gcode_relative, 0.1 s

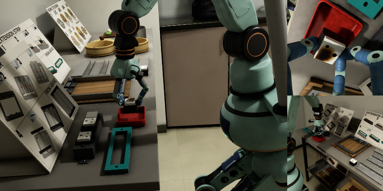R 377 163 68, 7 0 -100, 100 1 7, 30, tips 0 -36 146, 6 15 141, -7 15 141. Base. Camera 272 1210 510, 4 -93 -38, -100 -1 -9

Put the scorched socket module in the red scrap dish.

G91 G1 X-0.5 Y-0.3 Z-5.6 A0.0 B0.0 C0.0 S14.9
